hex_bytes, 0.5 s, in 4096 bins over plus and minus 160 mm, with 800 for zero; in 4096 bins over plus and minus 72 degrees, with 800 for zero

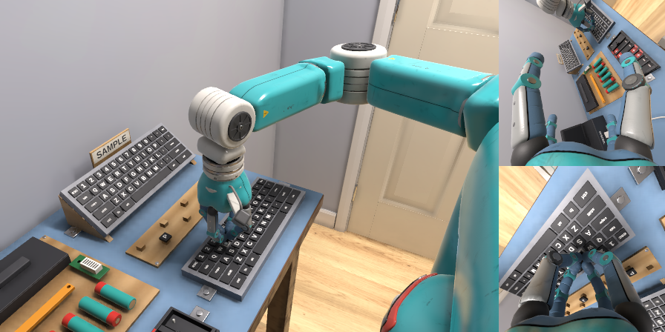R -31 459 459, 1 100 -1, -90 1 45, 4, tips 0 -9 121, 9 0 122, 0 9 121, -10 0 122. L -213 240 128, 12 53 84, 89 31 -33, 126, tips 0 73 123, 73 0 123, 0 -73 123, -73 0 123. Base. Camera 501, 1 58 82, 100 -2 0

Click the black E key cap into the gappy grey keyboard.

7F580C894800800800FFF800800800800800800800800800800800800800800800800800800000800800800800800800800800800800800800800800800
